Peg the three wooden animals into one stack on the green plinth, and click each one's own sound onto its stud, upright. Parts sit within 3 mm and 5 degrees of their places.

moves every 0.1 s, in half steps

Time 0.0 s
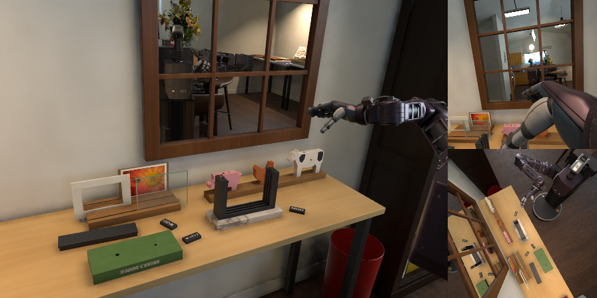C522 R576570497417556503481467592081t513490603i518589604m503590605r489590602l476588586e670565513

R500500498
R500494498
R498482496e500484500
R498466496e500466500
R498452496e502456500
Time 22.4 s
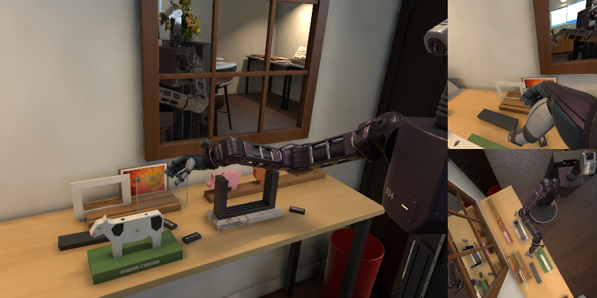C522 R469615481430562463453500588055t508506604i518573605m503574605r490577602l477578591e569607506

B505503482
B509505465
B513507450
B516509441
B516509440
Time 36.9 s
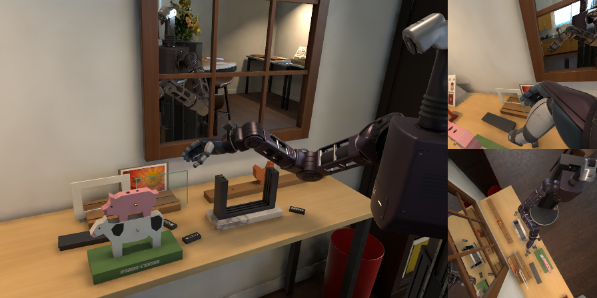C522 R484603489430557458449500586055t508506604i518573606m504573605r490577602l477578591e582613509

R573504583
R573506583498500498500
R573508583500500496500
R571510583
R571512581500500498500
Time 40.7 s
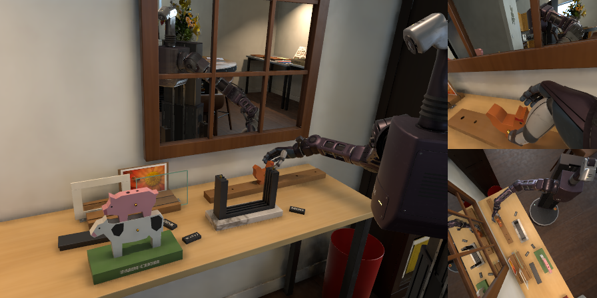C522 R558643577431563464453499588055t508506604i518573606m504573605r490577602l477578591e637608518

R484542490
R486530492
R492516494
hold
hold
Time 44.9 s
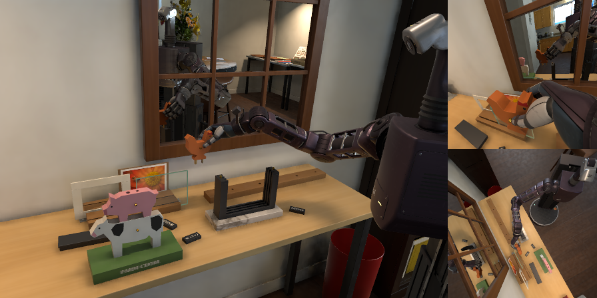C522 R489601518433561458448502585018t512527606i520559605m503558604r490577602l477578591e592602522

R429466417
R431468415500500502500
R435470413
R437474413500502502500
R439478409e427486443
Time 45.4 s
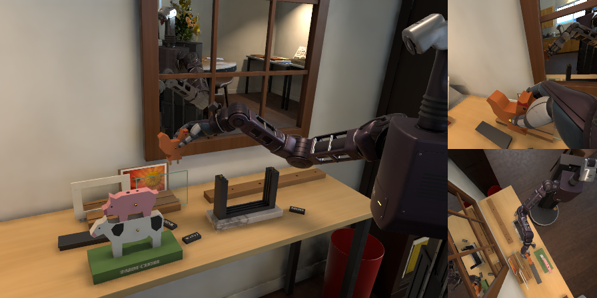C522 R471593496433561458448502585018t512527606i520559605m503558604r490577602l477578591e569602508

R441480405e433484441
R447484402502502502500e439486437
R449490398e443488430
R453496400502502502500
R461500404
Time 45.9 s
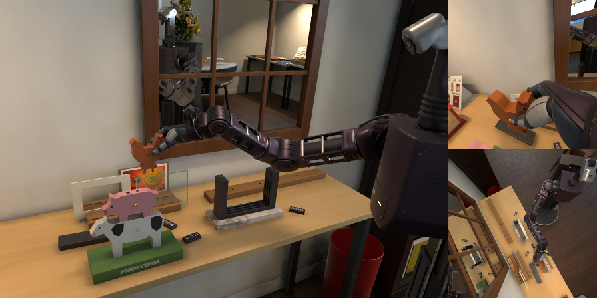C522 R456591471432561459449501586018t512527606i520559605m503558604r490577602l477578591e553598490

R469504414500502502500e468488444
R477504430e474478464
R484504448e482476480
R490504462e488478490
R496502480e494486498
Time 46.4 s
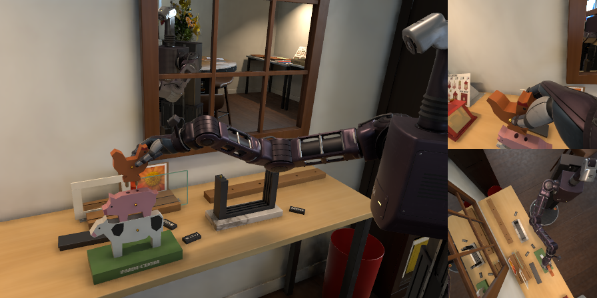C522 R450592456431560460450500587018t512527606i520559605m503558604r490577602l477578591e547593481

R502500492502500500500
hold
hold
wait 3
R504498498
hold
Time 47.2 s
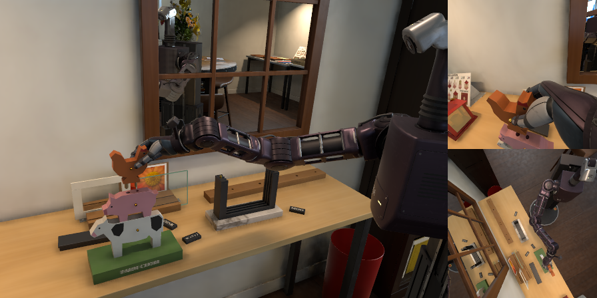C522 R450592454431561461450500587018t512527606i520559605m503558604r490577602l477578591e547592481

hold
hold
R504504496502496500500
R504510494506494500500
R504512496
R502510496502498500500
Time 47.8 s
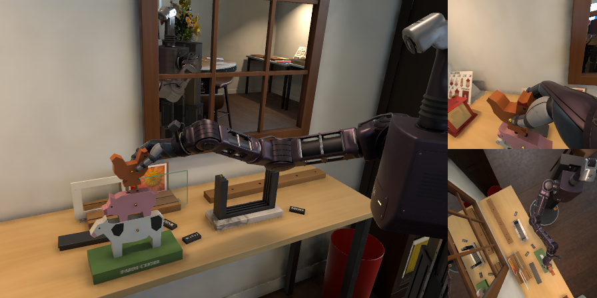C522 R450594454432562460448498585018t512527606i520559605m503558604r490577602l477578591e548593482

R502508498
R502508498
R502508498
R502510498
R502512496
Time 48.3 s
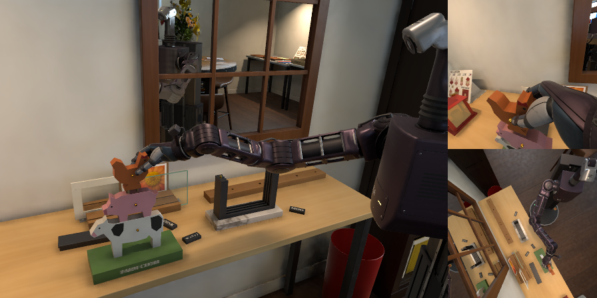C522 R450597454432562460447498585018t512527606i520559605m503558604r490577602l477578591e548595482

R502514498
R502514498
R502514498
R502508496
R502502496
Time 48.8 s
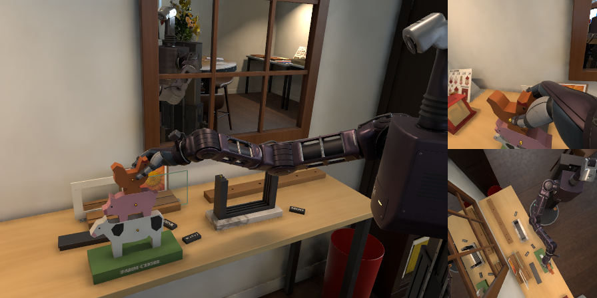C522 R450600454432562460447497585018t513527606i520559605m503558604r490577602l477578591e549597482

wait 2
Rt498495499i501511500m500509500
Rt496481499i500512501
Rt497478499i500514501m501508500
Rt497477498i499513499m501510500
R502498498t498486497i499505499m500509500
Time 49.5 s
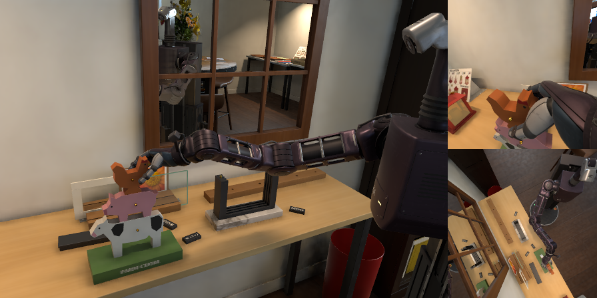C522 R450601454432562460447498585046t510511605i520572606m504567604r490577602l477578591e549597482

Rt498496499i498500500m499506501
Rt499502500
hold
Rt500503500i499499500m500499500
Rm500499500
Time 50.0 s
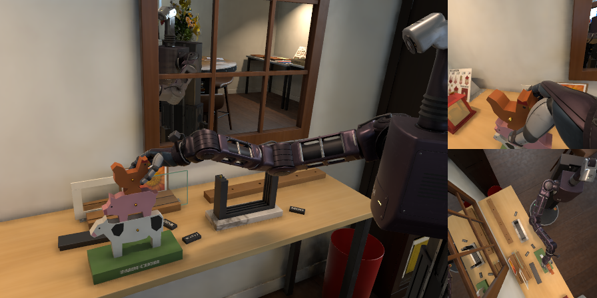C522 R450601454432562460447498585055t508506604i518573605m503573605r490577602l477578591e549597482

hold
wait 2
R510476502t505488500i500511500m500512500r500509500l500507497
R520452508t505487500i500510500
R528438512498494500500t504489500i500507500r500508500l500507497e502478532
R532442518496488500500i500504500m500504500e510480544
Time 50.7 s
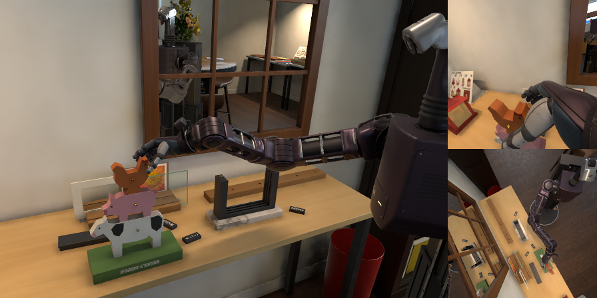C522 R454591456433561458445498584078t512493604i518583606m503585605r489586602l477584588e549595485

R542454538492478500500e529490566
R557472558490470500500e553504586
R569492575490468500500e571512595
R573504581490470500500e581512591
R575512581492474500500e589510585
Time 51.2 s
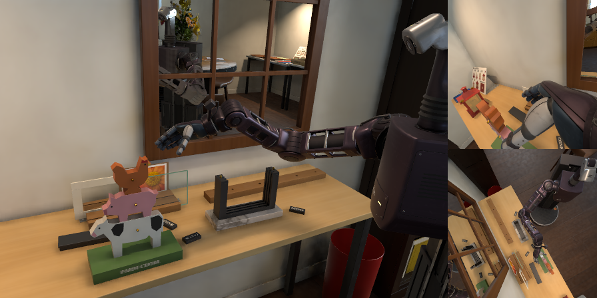C522 R470587473446557438427504568080t513493604i518586605m503586605r489586602l477585587e563595506

R575516581494476500500
R577520579496478498500
R575522579496480498500
R575524579496482500500
R575526579498484500500
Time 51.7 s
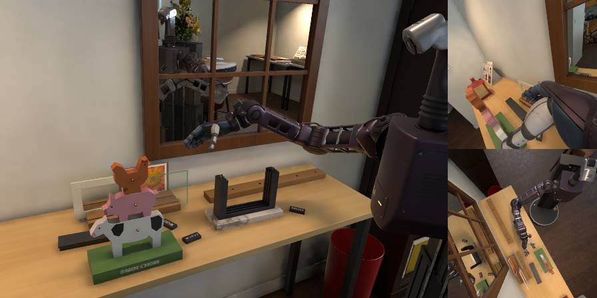C522 R490593494458555428416507554080t513493604i518586605m503586605r489586602l477585587e587595523

R577528577500486498500
R577528575500486498500
R577528573500486500500
R579528571502488500500
R579530569504488498500
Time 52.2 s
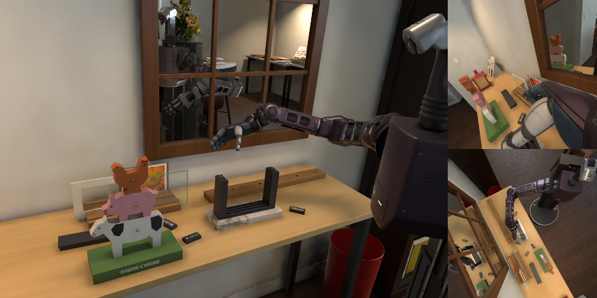C522 R510601514467555424411507544080t513493604i518586605m503586605r489586602l477585587e610589531

R581532567504488498500
R581534565504490498500
R581534563504490498500
R583536559506490498500
R584540553506492498500
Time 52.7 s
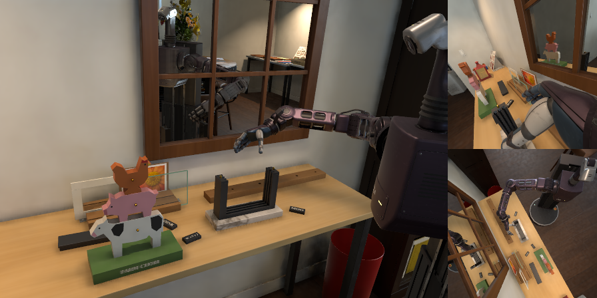C522 R531610531474559424407506537080t513493604i518586605m503586605r489586602l477585587e626583532

R588544549508494498500
R592550545508494498500
R592554537510494498500
R592560529510496498500
R590564517510496498500
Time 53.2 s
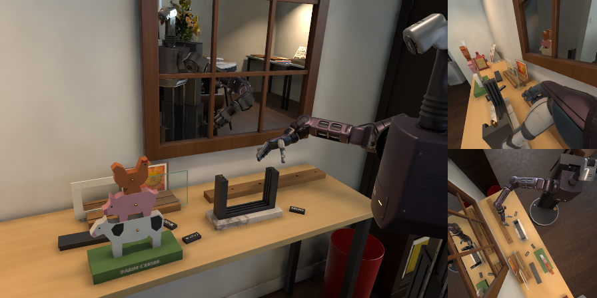C522 R554623542476565428406503534080t513493604i518586605m503586605r489586602l477585587e638592526

R588570507510498498500
R584576497512498498500e550534462
R580580487512500498500e548532460
R572580479510500498500e544534456
R562576475508500500500e536534456
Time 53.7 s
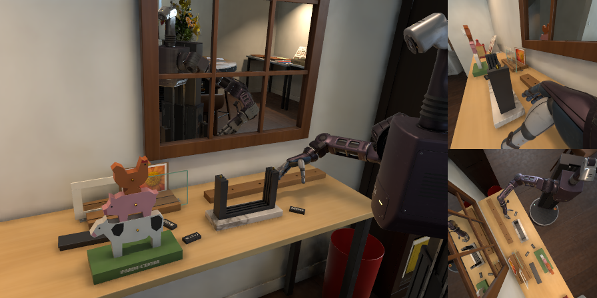C522 R575643540477572435406500533080t513493604i518586605m503586605r489586602l477585587e651602516

R548566474506500500500
R536554476506500498500
R524540480
R516528486
R508514492502500500500
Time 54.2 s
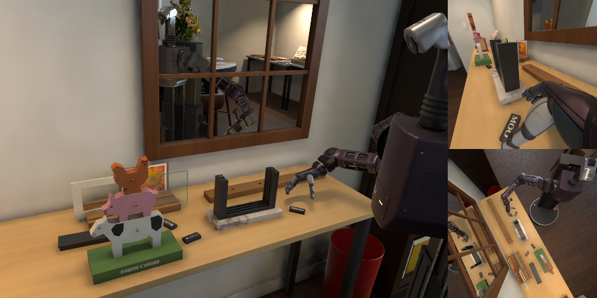C522 R583655536477574437406499533080t513493604i518586605m503586605r489586602l477585587e656608508

R502504496
hold
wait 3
R496500500
hold
hold
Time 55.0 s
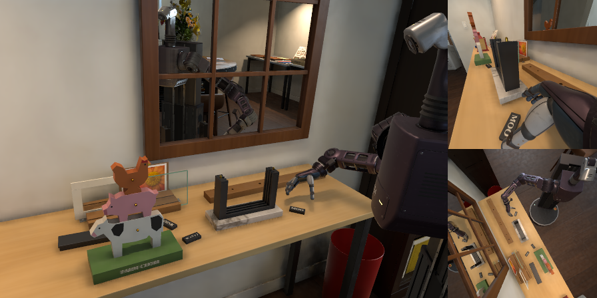C522 R583655536477575438406499533080t513493604i518586605m503586605r489586602l477585587e656608507

hold
Rm500499500
Rt500499500i498501500m500488499r500494500l500499500
R498500498t500498499i497502499m500467488r500469495l501483505
Rt500497499i496503499m501456470r501452476l504458497
Ri496503498m502465461r502457457l505451474
Ri498503499m502483470r502477462l504467458
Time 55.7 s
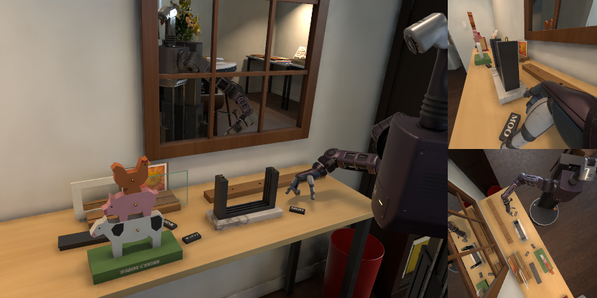C522 R583655536477575438406499533061t513491603i514588604m504541578r491539580l481542586e656608507

Rt500499500r501496478l500491467
Rm500499495r500500495l499501484
Rm500500498r500500496l501500496
R496510492l501500497
R494532484498500500500r500500498
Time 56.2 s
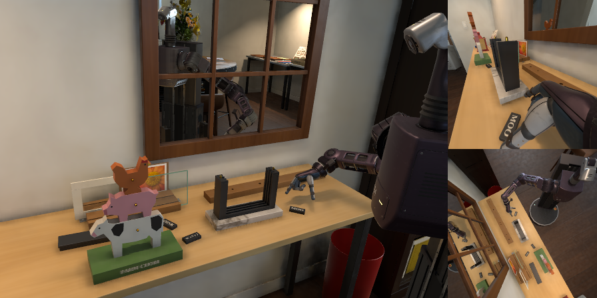C522 R583656535477575438406499533061t513489603i513589604m505537563r492534557l482532551e656608507

R492546480r500500499
R492546482
R494540484
R494530486
R496520490
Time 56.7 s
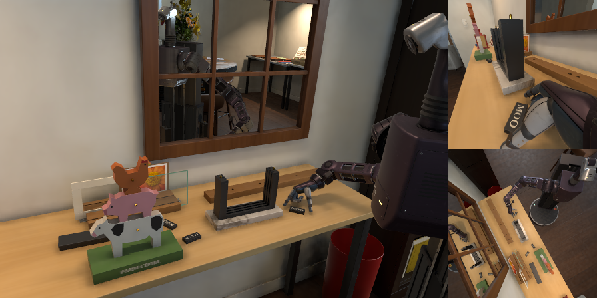C522 R581666531477574437406499533061t513490603i513589604m505537563r492534556l482533550e653614504

hold
hold
hold
Rt500511501i500488501
hold
Rt500514501i500488501
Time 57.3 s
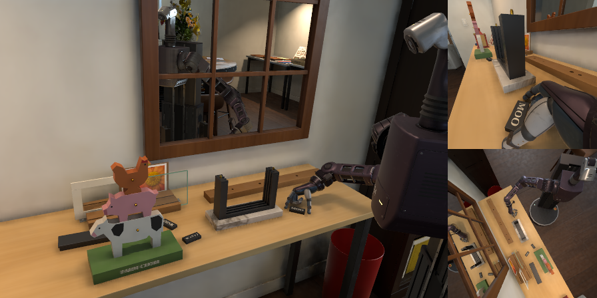C522 R581668531477574437406499533048t513498605i513579605m505537563r492534556l482533550e653615504

Rt500510500i500494500
Rt500505500i500494500
Ri500497500
Rt500512500i500487500m500500498r500500498l500500499
Rt501524498i501478498m500500497l500500498
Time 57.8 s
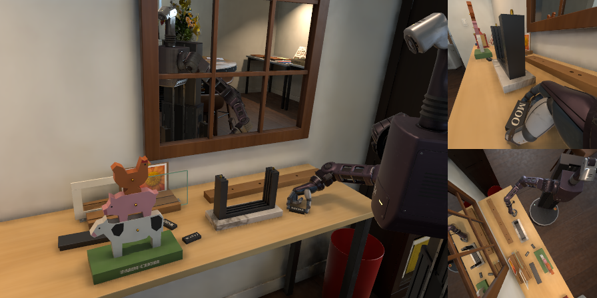C522 R581668531477574437406499533037t513505605i513572605m505537562r492534556l482533550e653615504

Rt501529496i502473496r500500497
Rt501529495m500500497l501500498
Rr500500498l501501498
Rt501527495m500500497r500500498
Rt501524496i502476496r500500498l500500498
Rt501521497i502478497m500500497r500500498l500500498
Rt500517498i501482498r500500498
R498498498t500518498i502482498m500500498r500500498l500500498
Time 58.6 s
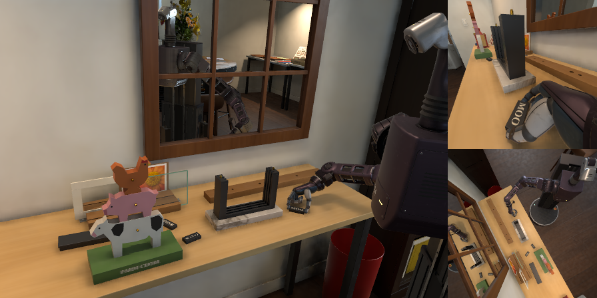C522 R581668531477574437406499533035t513507605i512572605m505537555r492534550l482533545e653615504

R498484496504500500500t501527496i503474496m500501498r500501498l500501499
R498468494508500498500t501528495i503473495l500501499
R496460480516498498500t502529494i502471494r500501499l500501499e536472498
R490462462524498498500m500500499r500501499l500501499
R485466440530496498500
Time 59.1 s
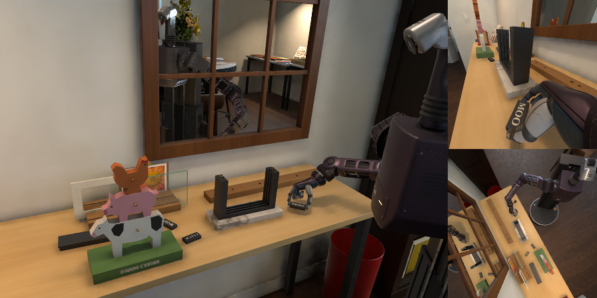C522 R580661527479581445405497532035t512507604i513571605m505538553r492535548l482535543e660610503

R481472424532494498500
R477474414532490498500
R475478412530488498500r499501499
R475482418526488500500
R479484428522490500500
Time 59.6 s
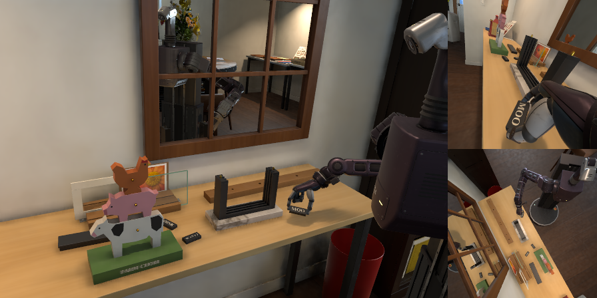C522 R576655509483593466403491524035t512507604i512571605m505538553r491536547l482535543e668605499

R483486442516492500500
R488490456510494500500
R492496476
hold
R498500498
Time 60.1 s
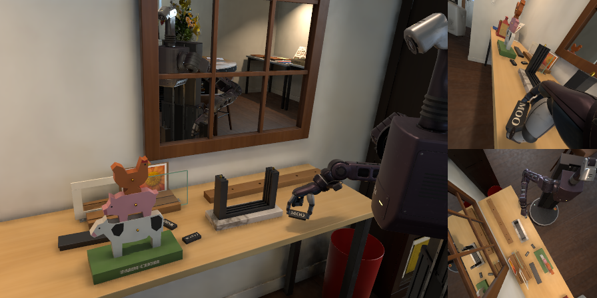C522 R573653499485596475402489518035t512507604i512571605m505538553r491536547l482535543e668608495

hold
hold
R498496498
R498488498e498488502
R498474498502500498500e498472502
R498460498e498458502
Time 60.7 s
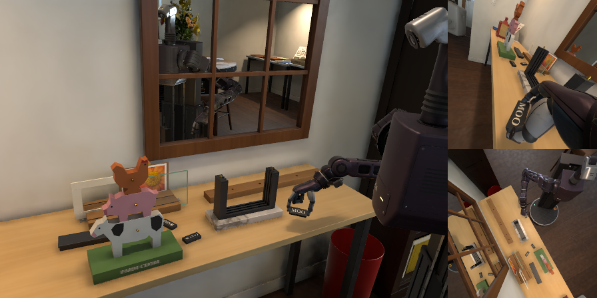C522 R573649499485596476402490518035t512507604i512571605m505538553r491536547l482535543e668605496

R498450498e500452502
R498444500e502450502
R498446500e502450502
R498454498e500454502
R498456498e500456500
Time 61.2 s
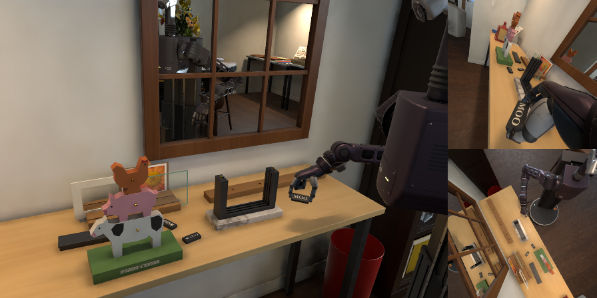C522 R573636499486596476402490518035t512507604i512571605m505538553r491536547l482535543e668593496

R498454498e500456500
R498454498e500454500
R498456498e500454502
R498458498e500456502
R498460498e500458500
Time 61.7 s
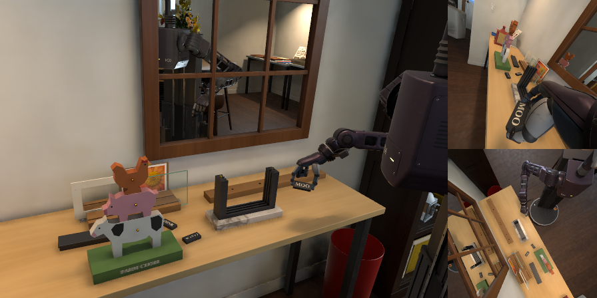C522 R573624499485596476402490518035t512507604i512571605m505538553r491536547l482535543e668582496

R498460498e500456500
R498464498e500456498
R498476498e500468498
hold
hold
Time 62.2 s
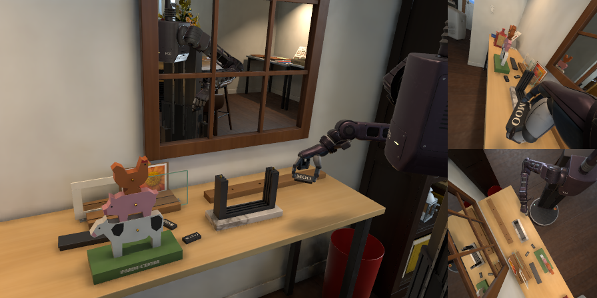C522 R573618499486596476402490518035t512507604i512571605m505538553r491536547l482535543e668573495

hold
hold
R498498498
B503502503
B512508510
R494500498500500500500 B524515520
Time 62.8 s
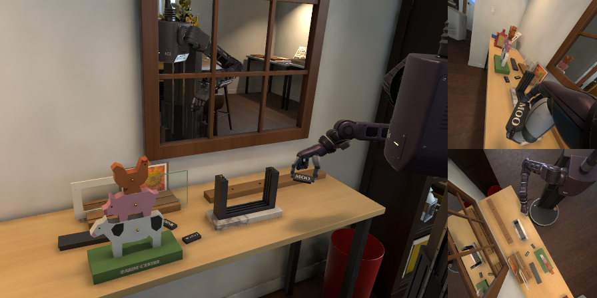C522 R571618498485596476402489517035t512507604i512571605m505538553r491536547l482535543e664573495

B535522530
B543528537
B547532541
B549533542
B548532541
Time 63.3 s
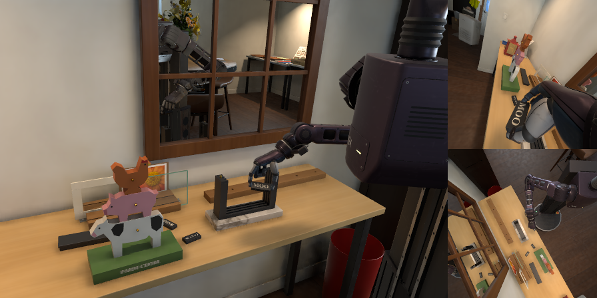C522 R532618478489596474401490503035t512507604i512571605m505538553r491536547l482535543e627573489

R502498498 B543528537
B537524532
B527517524
B516510514
hold
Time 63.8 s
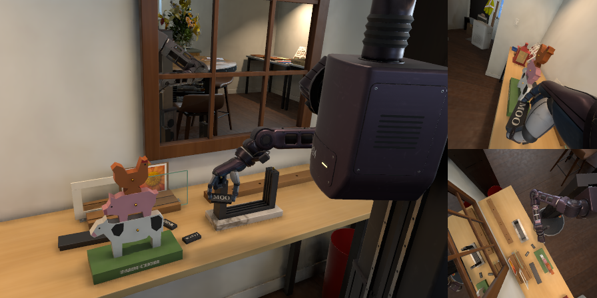C522 R506618459493596473401490492035t512507604i512571605m505538553r491536547l482535543e599573481

hold
hold
hold
hold
hold
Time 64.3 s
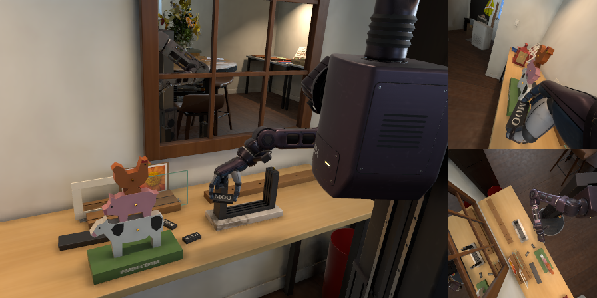C522 R507618460492596473401489492035t512507604i512571605m505538553r491536547l482535543e599573481

hold
hold
R484508494508498502500
R466516488518494504500
R448524484526492506500
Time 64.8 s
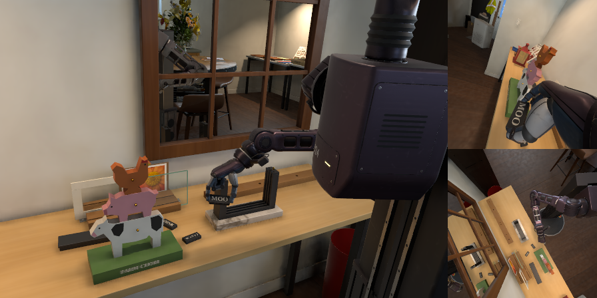C522 R504620459491597478401489490035t512507604i512571605m505538553r491536547l482535543e596576480

R440528481530492506500
R436530479534490506500
R436528477536490508500
R438528477534490508500
R440526475534490508500
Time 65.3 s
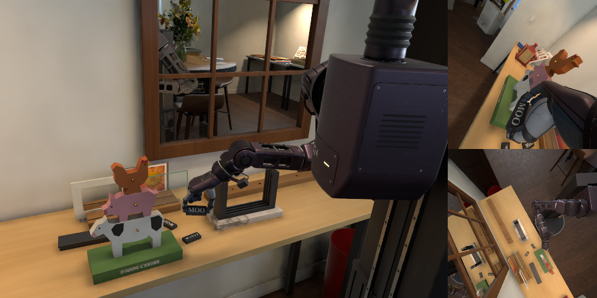C522 R490627455486599503403487479035t512507604i512571605m505538553r491536547l482535543e581590475

R440526475536490508500
R442526475536490508500
R442524475536488508500
R444524474536488508500
R444524474536490508500
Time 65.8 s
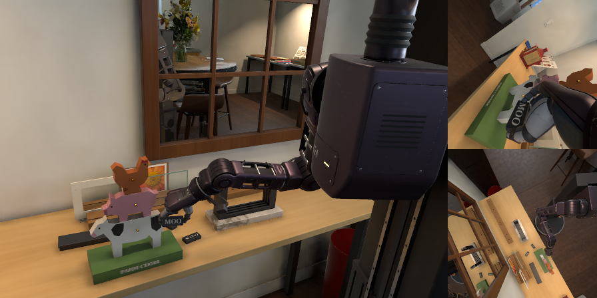C522 R472634450477591535407490465035t512507604i512571605m505538553r491536547l482535543e566600465

R446524474534490508500
R446522474534490508500
R448522476534490508500
R454520480530492506500
R460518482526494506500
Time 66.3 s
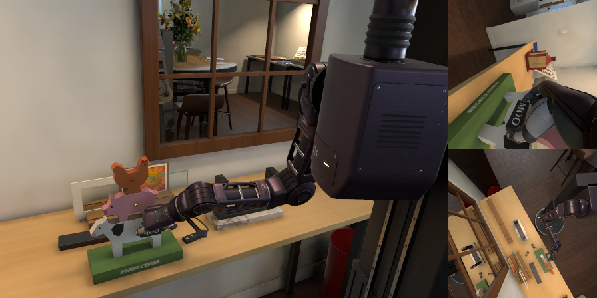C522 R458640445468575558411497455035t512507604i512571605m505538553r491536547l482535543e555604454

R470514486520494506500
R478510490514496504500
R488504494
R498500498502500500500
R502500498
hold
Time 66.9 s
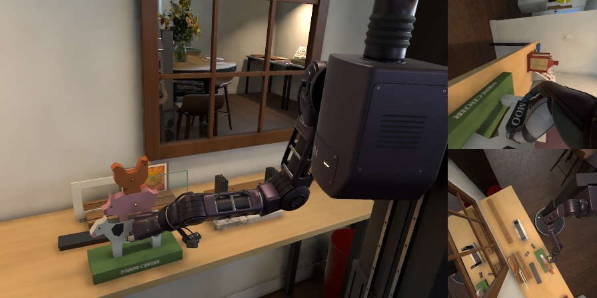C522 R453642443465567565412500452035t512507604i512571605m505538553r491536547l482535543e551605450

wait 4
R502500498
hold
hold
hold
R496500504
R492500512500498500500
R490498514
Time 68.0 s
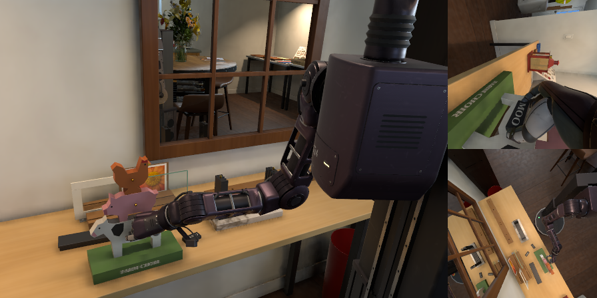C522 R452642445464567565412500452035t512507604i512571605m505538553r491536547l482535543e550605451

R492498512
R494498508
R494498506
R496498506
R496498508498500500500
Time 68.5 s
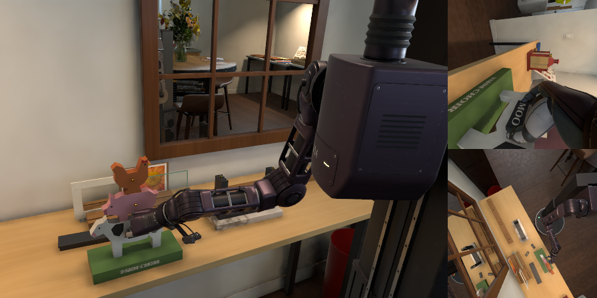C522 R451642447464567565412500452035t513507604i512571605m505538553r491536547l482535543e549604453

R496498508496500498500
R496496508494500496500
R496496508492500496500
R496496508492500496500
R496498508
